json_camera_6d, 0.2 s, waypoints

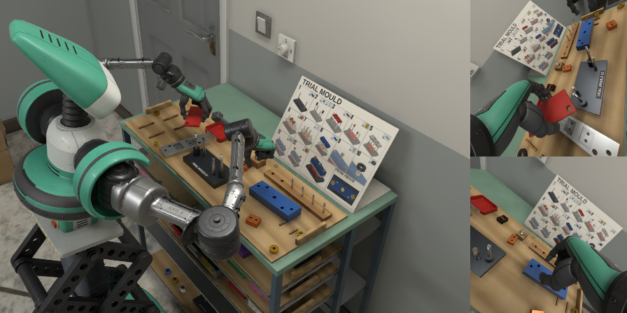R 60 12 1546, -6 72 69, 69 -47 55, 16, tips 15 25 124, 15 68 125, 6 44 74, -10 41 66, -22 39 59. L -141 -139 1782, 0 79 61, -99 -7 9, 49, tips 14 -13 125, 24 -77 125, 6 -77 125, -10 -43 56, -22 -42 51. Base. Camera 1121, 0 -79 -61
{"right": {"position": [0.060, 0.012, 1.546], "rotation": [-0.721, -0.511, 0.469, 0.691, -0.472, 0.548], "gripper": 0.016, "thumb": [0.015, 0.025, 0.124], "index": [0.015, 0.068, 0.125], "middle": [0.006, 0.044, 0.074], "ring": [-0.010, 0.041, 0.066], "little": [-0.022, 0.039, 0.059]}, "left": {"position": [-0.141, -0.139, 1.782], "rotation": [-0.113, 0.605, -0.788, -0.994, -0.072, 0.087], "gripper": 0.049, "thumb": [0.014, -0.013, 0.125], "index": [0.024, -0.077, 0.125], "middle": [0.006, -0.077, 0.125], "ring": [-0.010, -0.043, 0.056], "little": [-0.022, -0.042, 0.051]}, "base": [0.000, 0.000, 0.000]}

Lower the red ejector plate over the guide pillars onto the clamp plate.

{"right": {"position": [0.095, 0.049, 1.523], "rotation": [-0.738, -0.486, 0.468, 0.673, -0.486, 0.557], "gripper": 0.015, "thumb": [0.015, 0.026, 0.124], "index": [0.015, 0.066, 0.124], "middle": [0.006, 0.044, 0.073], "ring": [-0.010, 0.040, 0.065], "little": [-0.021, 0.039, 0.058]}, "left": {"position": [-0.127, -0.127, 1.753], "rotation": [0.069, 0.608, -0.791, -0.998, 0.037, -0.058], "gripper": 0.035, "thumb": [0.016, -0.032, 0.122], "index": [0.023, -0.067, 0.124], "middle": [0.006, -0.068, 0.123], "ring": [-0.010, -0.043, 0.055], "little": [-0.021, -0.042, 0.051]}, "base": [0.000, 0.000, 0.000]}
